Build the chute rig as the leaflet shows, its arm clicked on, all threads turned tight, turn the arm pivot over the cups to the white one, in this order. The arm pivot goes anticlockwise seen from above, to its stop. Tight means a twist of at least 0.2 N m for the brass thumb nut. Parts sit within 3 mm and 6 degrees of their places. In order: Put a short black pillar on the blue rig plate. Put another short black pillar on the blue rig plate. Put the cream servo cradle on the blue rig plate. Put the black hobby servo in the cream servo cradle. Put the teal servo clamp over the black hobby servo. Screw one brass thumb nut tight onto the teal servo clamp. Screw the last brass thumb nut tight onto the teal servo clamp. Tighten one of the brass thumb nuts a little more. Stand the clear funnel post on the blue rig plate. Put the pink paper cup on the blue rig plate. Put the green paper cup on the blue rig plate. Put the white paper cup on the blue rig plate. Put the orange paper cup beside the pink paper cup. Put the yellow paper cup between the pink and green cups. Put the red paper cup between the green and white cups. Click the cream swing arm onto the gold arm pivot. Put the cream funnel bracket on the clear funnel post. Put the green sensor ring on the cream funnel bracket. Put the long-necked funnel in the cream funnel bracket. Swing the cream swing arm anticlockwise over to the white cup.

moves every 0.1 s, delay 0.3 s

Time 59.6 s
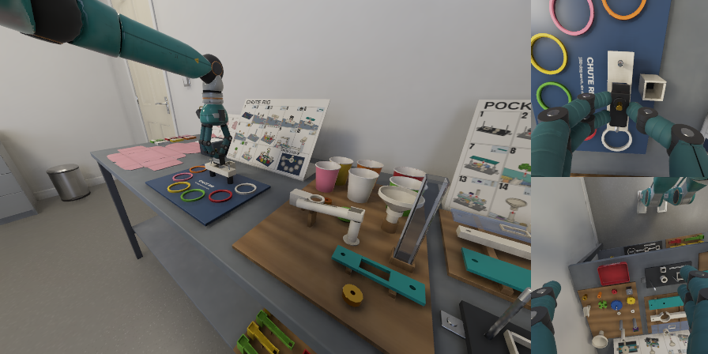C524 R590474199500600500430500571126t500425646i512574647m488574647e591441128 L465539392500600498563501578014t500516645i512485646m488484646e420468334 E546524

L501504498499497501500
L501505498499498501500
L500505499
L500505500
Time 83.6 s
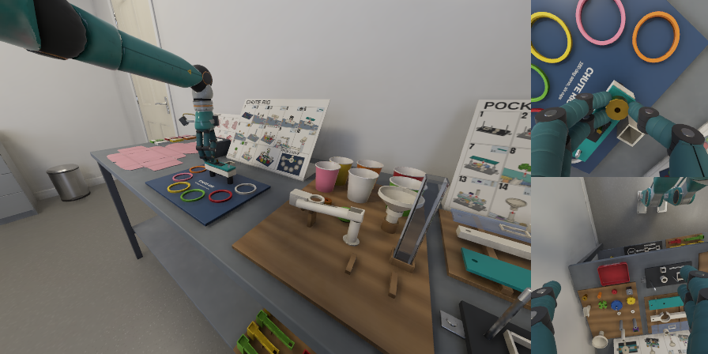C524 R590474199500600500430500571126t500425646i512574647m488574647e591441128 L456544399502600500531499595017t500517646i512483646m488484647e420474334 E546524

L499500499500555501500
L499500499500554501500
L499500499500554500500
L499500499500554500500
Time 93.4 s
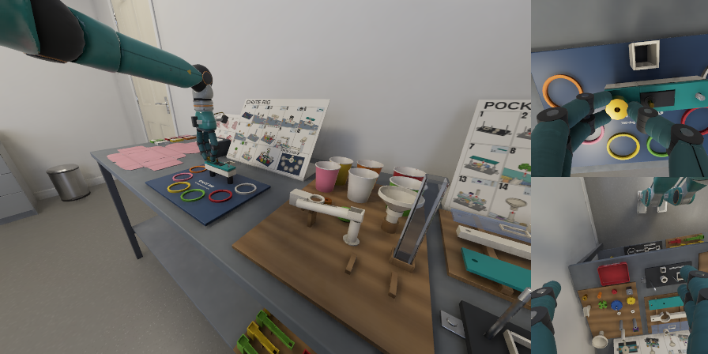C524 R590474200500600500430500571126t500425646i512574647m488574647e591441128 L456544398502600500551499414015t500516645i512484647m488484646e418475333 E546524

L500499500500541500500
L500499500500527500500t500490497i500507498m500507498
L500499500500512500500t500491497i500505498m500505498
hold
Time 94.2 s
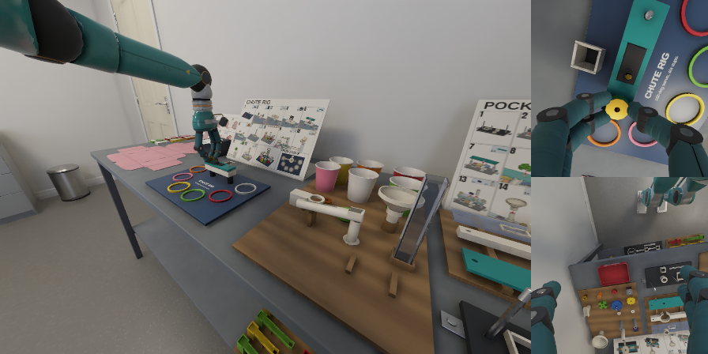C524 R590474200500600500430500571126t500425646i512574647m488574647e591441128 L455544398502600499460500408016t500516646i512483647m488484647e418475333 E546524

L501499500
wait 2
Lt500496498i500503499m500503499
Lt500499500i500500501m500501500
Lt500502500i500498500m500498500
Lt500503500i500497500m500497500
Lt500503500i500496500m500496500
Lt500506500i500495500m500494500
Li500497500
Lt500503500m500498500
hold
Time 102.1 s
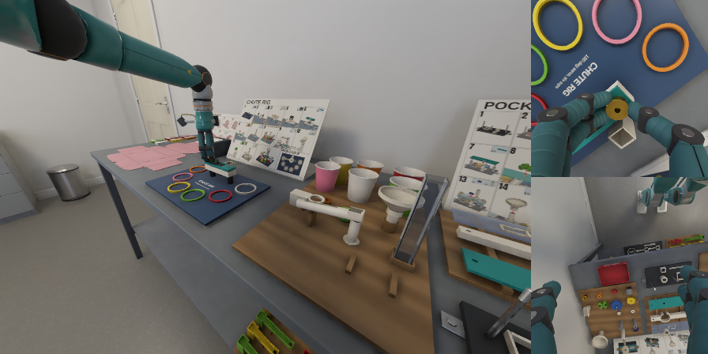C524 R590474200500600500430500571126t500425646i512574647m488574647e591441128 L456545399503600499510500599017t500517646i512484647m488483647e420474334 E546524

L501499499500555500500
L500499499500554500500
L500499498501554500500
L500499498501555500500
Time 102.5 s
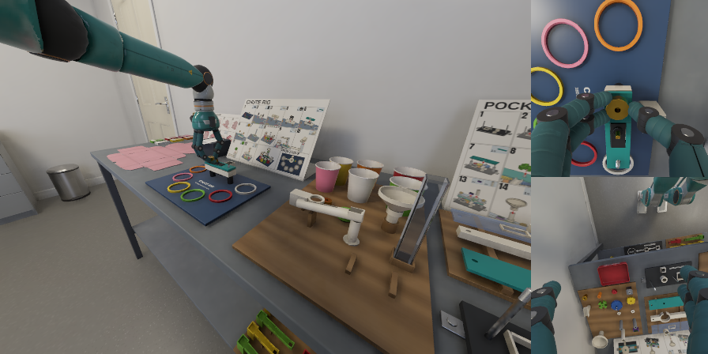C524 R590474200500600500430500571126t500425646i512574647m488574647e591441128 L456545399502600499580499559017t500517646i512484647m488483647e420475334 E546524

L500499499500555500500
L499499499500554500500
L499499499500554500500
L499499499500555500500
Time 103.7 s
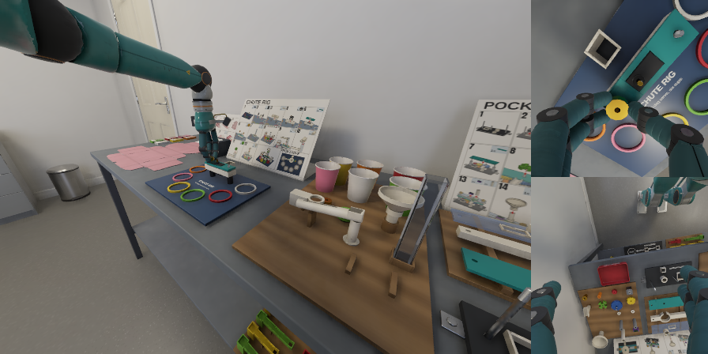C524 R590474199500600500430500571126t500425646i512574647m488574647e591441128 L456545398502600500477500403017t500517646i512484647m488483647e418475333 E546524

hold
hold
hold
hold
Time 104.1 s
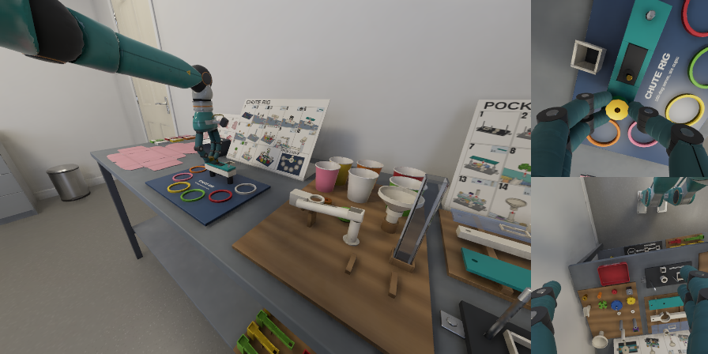C524 R590474200500600500430500571126t500425646i512574647m488574647e591441128 L455545398502600500461500408017t500517646i512484647m488483647e418475333 E546524

L500498500
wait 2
Lt500494498i500504499m500505498
Lt500499500i500500501m500501500
Lt500501500i500498500m500498500
Lt500503500i500497500m500497500
Lt500504499i500496499m500496499
Lt500506499i500495499m500495499
Lt500504500i500497500m500497500
Lt500502500i500498500
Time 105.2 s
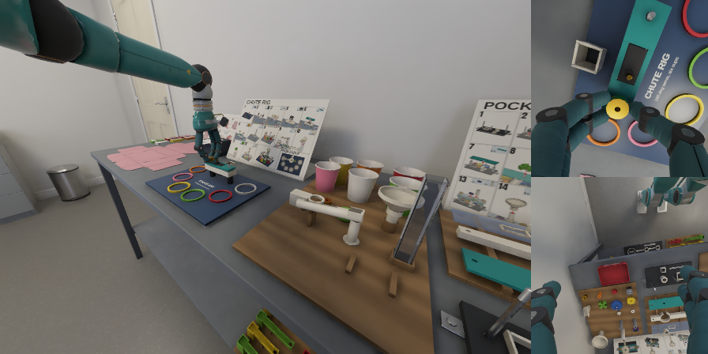C524 R590474199500600500430500571126t500425646i512574647m488574647e591441128 L455544398502600500461501408022t500520646i512481647m488480647e418475333 E546524

L500499500500493500500
L500498500500479500500
L500497500500465500500
L501498499500454500500
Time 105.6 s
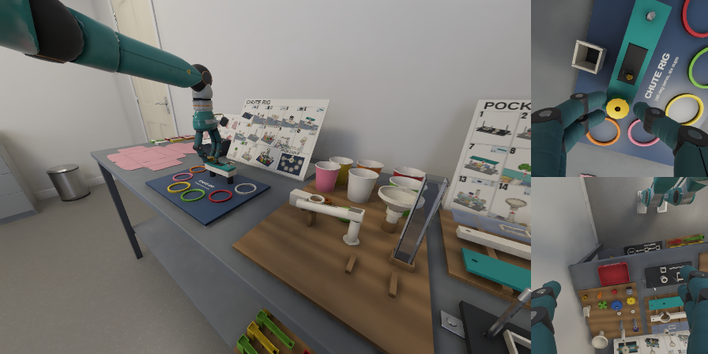C524 R590474200500600500430500571126t500425646i512574647m488574647e591441129 L455544398502600500462500407030t500524646i512478647m488477647e418475333 E546524

L501499500500448499500
L501499500500446499500
L500499500500446500500
L501500501499446500500e503496501
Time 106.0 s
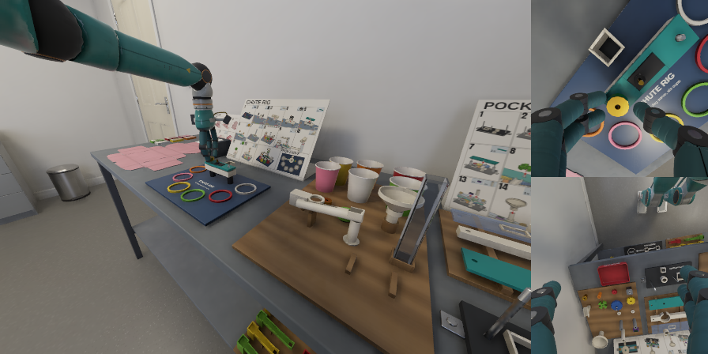C524 R590474200500600500430500571126t500425646i512574647m488574647e591441129 L456543398502600500519499402030t500524646i512477647m488477647e418474333 E546524

L501500501499445500500
L501500501500445500500
L500500501500446500500
L499500501500446500500
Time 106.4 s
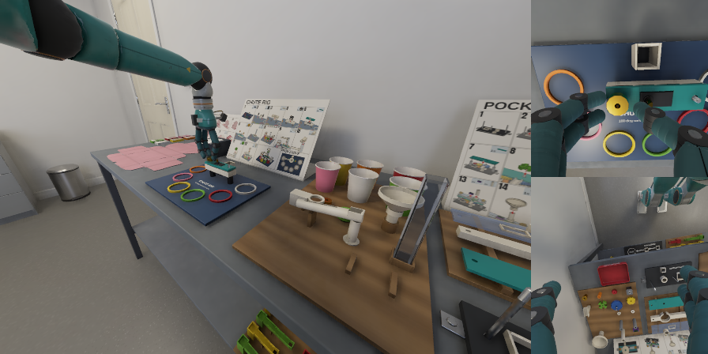C524 R590474200500600500430500571126t500425646i512574647m488574647e591441129 L456543398502600499585498448030t500524646i512477647m488477647e419473334 E546524

L500500501500446500500
L500500501500446500500
L500500500500445500500
L499500500500445500500
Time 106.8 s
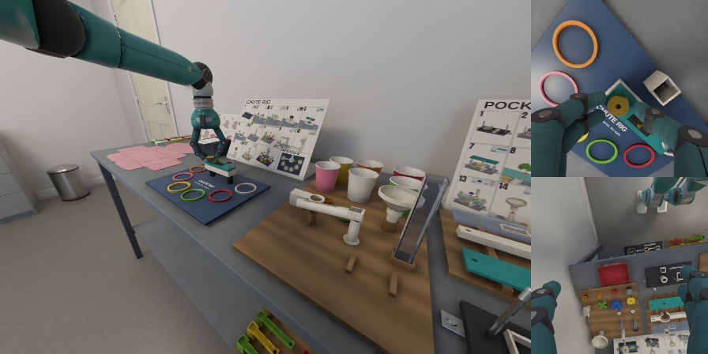C524 R590474200500600500430500571126t500425646i512574647m488574647e591441129 L456543399502600500596498528030t500524646i512477647m488477647e419473334 E546524

L499500501500446500500
L499500501500446500500
L500500500499446500500
L499500499500446500500
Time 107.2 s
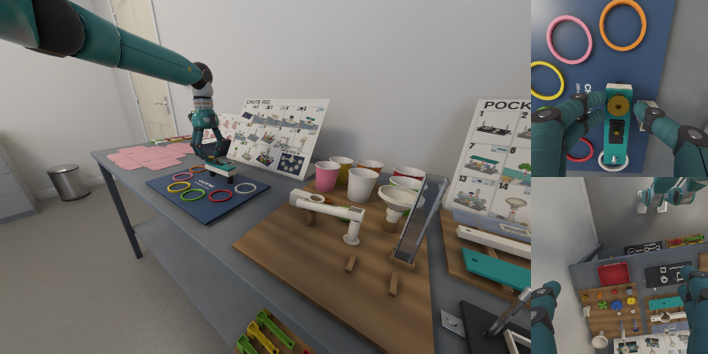C524 R590474199500600500430500571126t500425646i512574647m488574647e591441129 L456543399502600500544499590030t500524646i512477647m488477647e419473334 E546524

L499500499500445500500
L499500500500445499500
L499500500500446499500
L499500499499446500500
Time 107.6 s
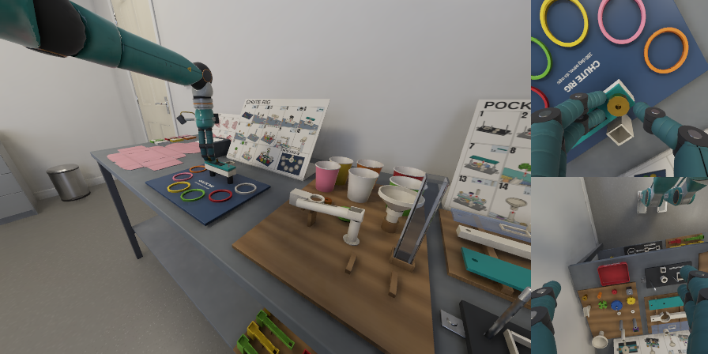C524 R590474200500600500430500571126t500425646i512574647m488574647e591441129 L455543399502600500463501593030t500524646i512477647m488477647e419473334 E546524

L500500499499446500500
L500500499500445500500
L500500499500445500500
L500501499500446500500
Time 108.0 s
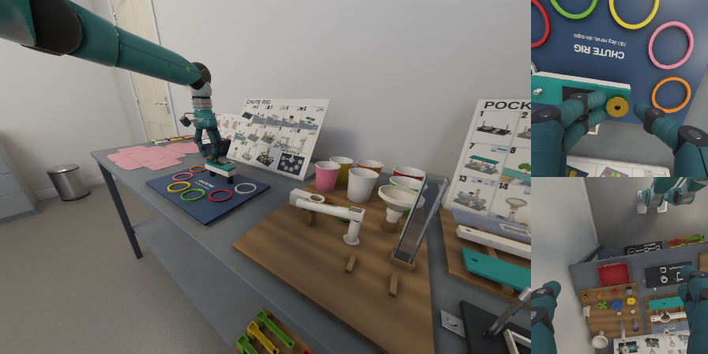C524 R590474200500600500430500571126t500425646i512574647m488574647e591441129 L455543399502600499407502536030t500524646i512477647m488477647e419472334 E546524

L500502500500451500500
L500502500500459500500
L501502500500473499500
L500501500500488500500
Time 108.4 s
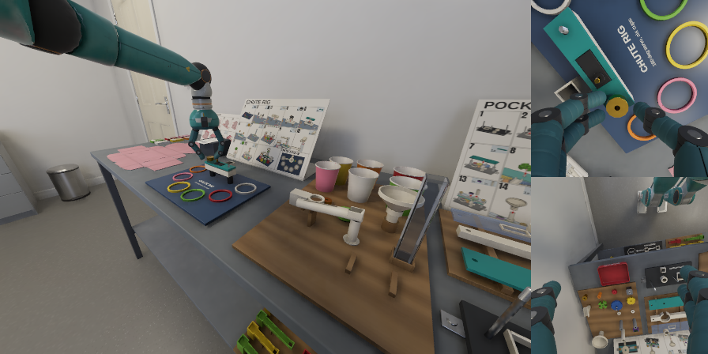C524 R590474200500600500430500571126t500425646i512574647m488574647e591441129 L455543398502600500410502456030t500524646i512477647m488477647e419472333 E546524

hold
L500500500500500500500
hold
hold
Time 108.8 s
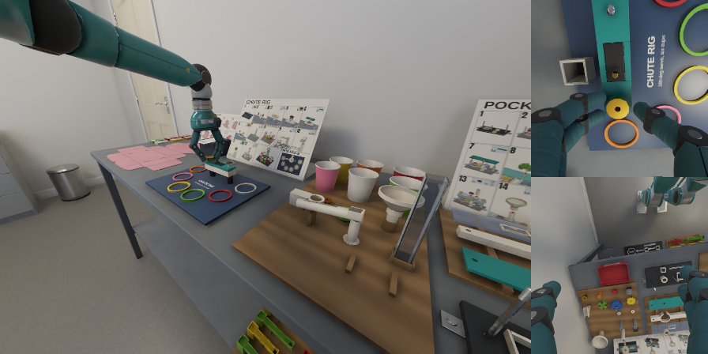C524 R590474200500600500430500571126t500425646i512574647m488574647e591441129 L455544398502600500430501429030t500524646i512477647m488477647e419472333 E546524

hold
L500501500
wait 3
Lt500494500i500505500m500506500
hold
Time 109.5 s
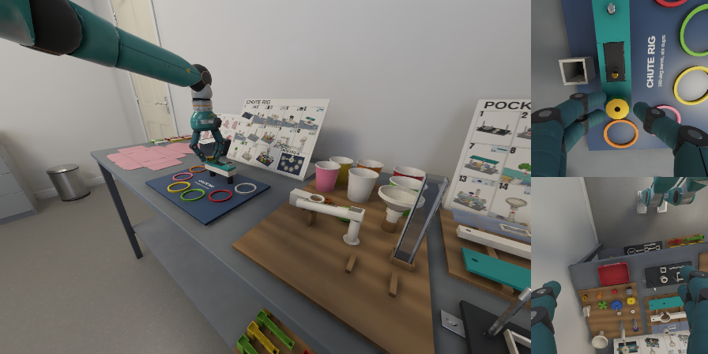C524 R590474200500600500430500571126t500425646i512574647m488574647e591441129 L455544398502600500430501429030t500524646i512477647m488477647e419472333 E546524

Lt500494500i500505500m500506500
Lt500494500i500505500m500506500
Lt500494500i500502500m500506500
Lt500497499i500502499m500502499
Lt500494497i500505498m500505498
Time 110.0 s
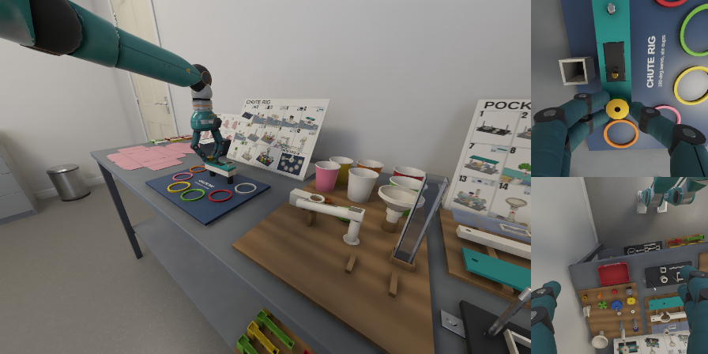C524 R590474200500600500430500571126t500425646i512574647m488574647e591441129 L455544398502600500430501429018t500518646i512482647m488483647e419472333 E546524

Lt500490495i500508497m500508496
L500500500500507500500t500489495i500509497m500509496
L500500500500521500500t500489495i500509497m500510496
L500499500500535500500t500489496m500509497
L500499501500546500500
L500500501500552500500
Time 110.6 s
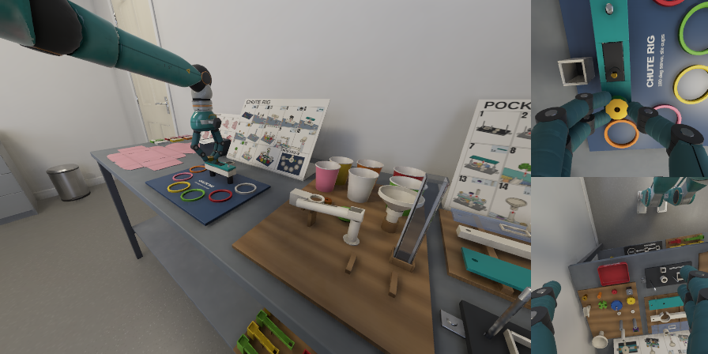C524 R590474200500600500430500571126t500425646i512574647m488574647e591441129 L455544398502600500424501435015t500516645i512483646m488484647e419472333 E546524

L500499501500554500500
L500499500500555500500
L500500500500555500500
L501500500500555500500
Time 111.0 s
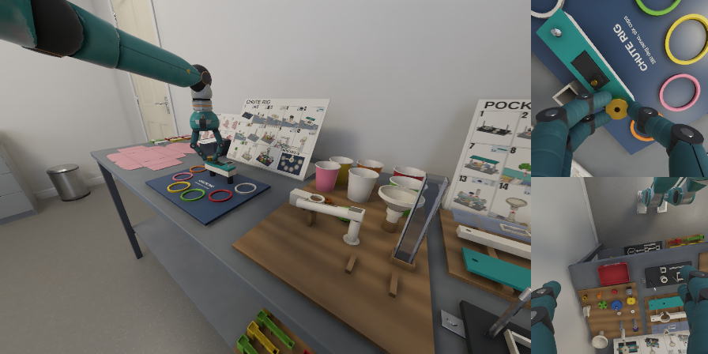C524 R590474199500600500430500571126t500425646i512574647m488574647e591441128 L455544399502600500400502501015t500516645i512484646m488484647e419473334 E546524

L501499500501554500500
L501499500501554500500
L501500500500555501500
L501500500500555501500
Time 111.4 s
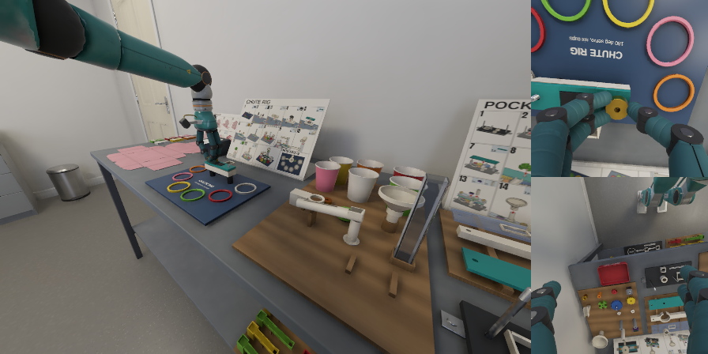C524 R590474199500600500430500571126t500425646i512574647m488574647e591441128 L455544399502600499434502575015t500516646i512484646m488484647e419474333 E546524

L501499499500555500500
L500499499500554500500
L500499499500554500500
L501499499500555500500
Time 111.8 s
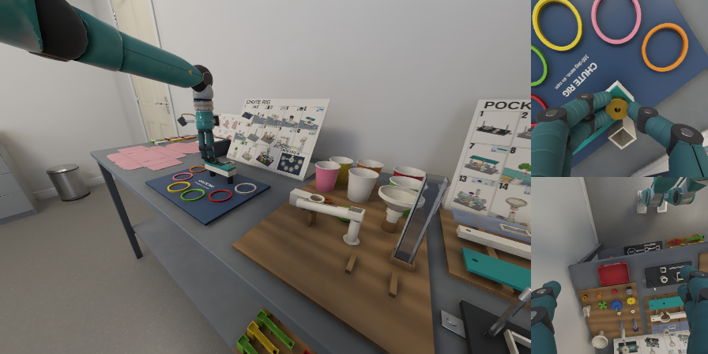C524 R590474200500600500430500571126t500425646i512574647m488574647e591441129 L456545399502600500511500599015t500516646i512484646m488484647e420474334 E546524

L500499499501555500500
L500499499501554500500
L500499499500554500500
L500499499500555500500
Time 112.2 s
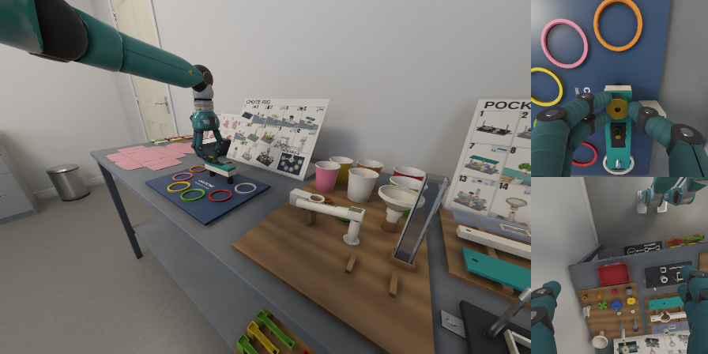C524 R590474200500600500430500571126t500425646i512574647m488574647e591441128 L456545399502600499581499559015t500516646i512484646m488484647e419475334 E546524

L499499499500555500500
L499499499500555500500
L499499499500554500500
L499499499501554500500
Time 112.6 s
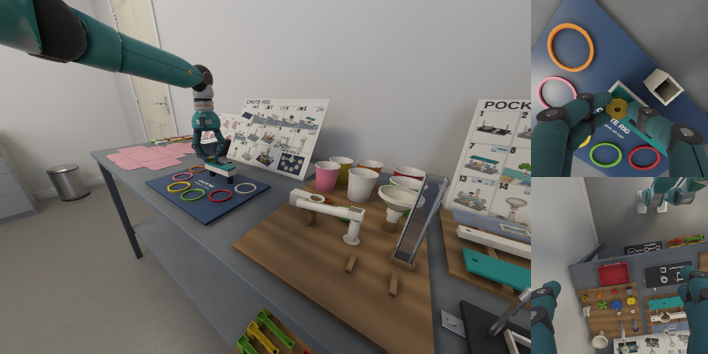C524 R590474200500600500430500571126t500425646i512574647m488574647e591441129 L456545398502600500598498480015t500516646i512484646m488484647e419475333 E546524

L499499499501555500500
L499499500500555500500
L499499500500554500500
L499499500500549500500
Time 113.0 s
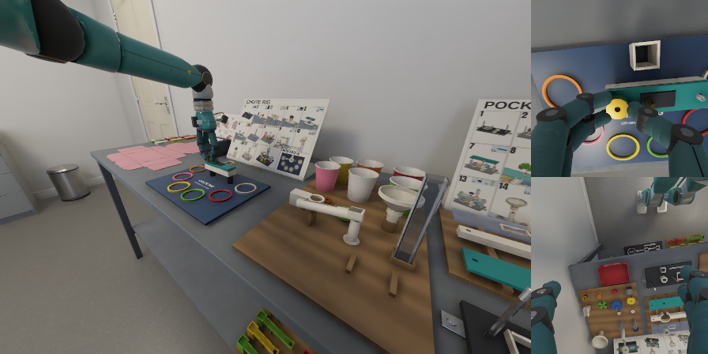C524 R590474200500600500430500571126t500425646i512574647m488574647e591441129 L456545398502600500551499414015t500516646i512484646m488484647e418475333 E546524

L499499500500541500500
L499499500500528500500
L500499500501512500500
hold
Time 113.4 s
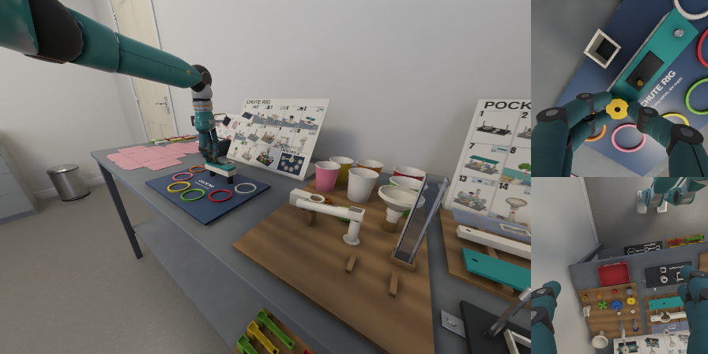C524 R590474200500600500430500571126t500425646i512574647m488574647e591441129 L455545398502600499477500403015t500516646i512484646m488484647e418475333 E546524

L500499500500500500500
hold
hold
hold
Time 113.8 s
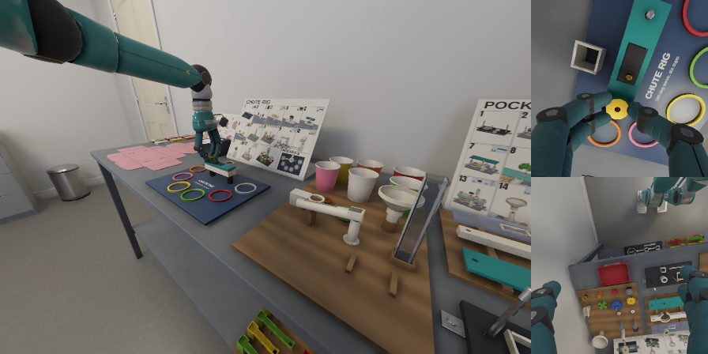C524 R590474199500600500430500571126t500425646i512574647m488574647e591441129 L455545398502600500460501408015t500516646i512484646m488484647e418475333 E546524

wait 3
L500498500t500494498i500503499m500504499
L500497500t500499500i500501500m500501500
L500497500t500502500i500499500m500499500
Lt500503500i500497500m500497500
Lt500503499i500496499m500496499
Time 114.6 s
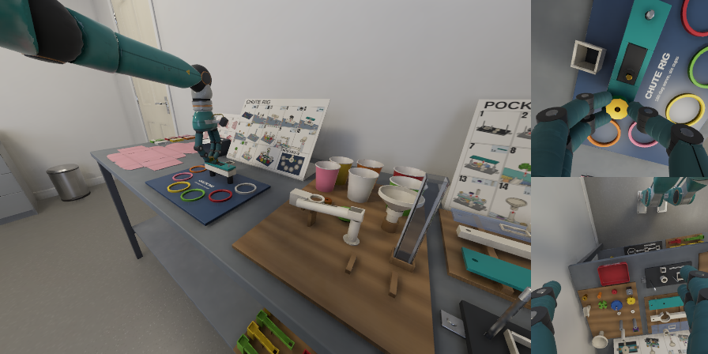C524 R590474200500600500430500571126t500425646i512574647m488574647e591441129 L455544398502600500460501408016t500517646i512483647m488484647e418475333 E546524

L500498499t500507499i500492499m500493499
L500488499500499500500i500494500
L502478499500497500500i500497501m500496500
L509480496500490500500e501487500
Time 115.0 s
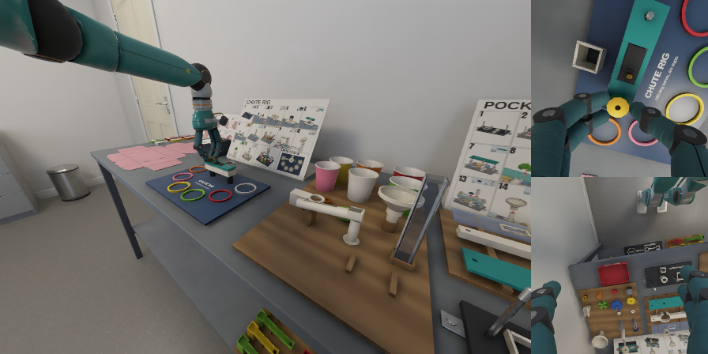C524 R590474200500600500430500571126t500425646i512574647m488574647e591441129 L455543398502600500460501408024t500521645i512479646m488480646e418475333 E546524

L515488492500482500500
L520495490500475500500
L523501488500471500500
L525500488501470500500
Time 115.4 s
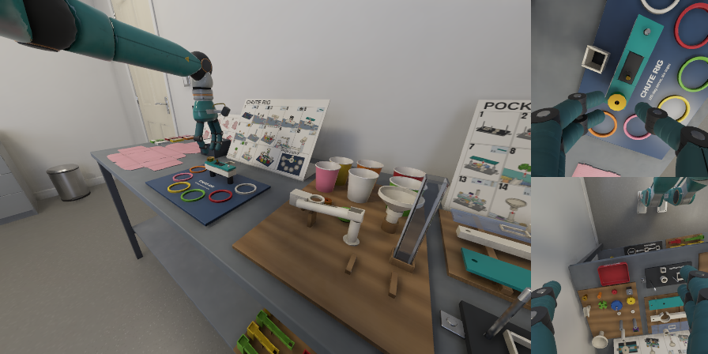C524 R590474199500600500430500571126t500425646i512574647m488574647e591440128 L459536396503600500475501403033t500526645i512476647m488476646e418470333 E546524

L524499488501469500500
L524500487500468500500
L524500487500469500500
L525500488500469500500
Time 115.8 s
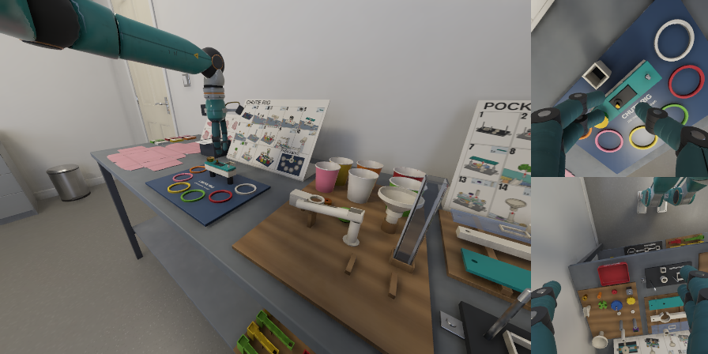C524 R590474199500600500430500571126t500425646i512574647m488574647e591441128 L469536391501600501520501402032t500526645i512476647m488476646e419471333 E546524

L525500488500469499500
L524500488501469499500
L524500487501469500500
L524500487500469500500
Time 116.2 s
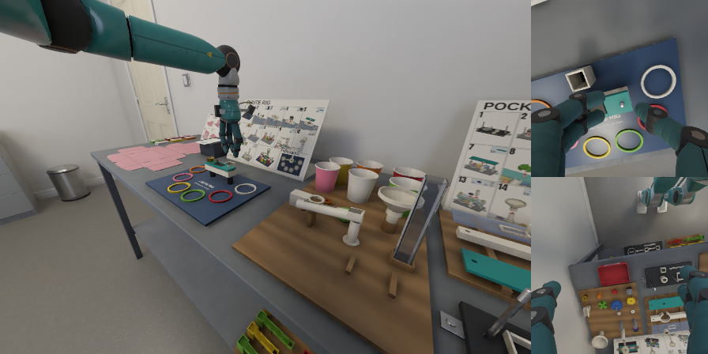C524 R590474200500600500430500571126t500425646i512574647m488574647e591441128 L480536385501600501563501422032t500526645i512476647m488476646e423472335 E546524

L525500488500469500500
L525500488500468500500
L525500487500468499500
L524499488500469499500
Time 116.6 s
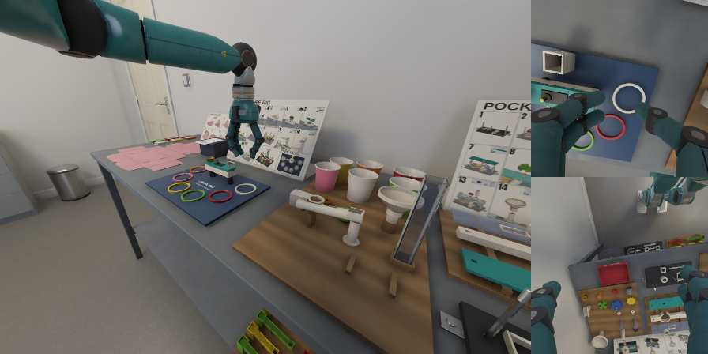C524 R590474200500600500430500571126t500425646i512574647m488574647e591441128 L491536380499600501591501459032t500526645i512476647m488476646e429474336 E546524

L524499488500469500500
L524500488500469500500
L525501488500469499500
L524500487500469499500
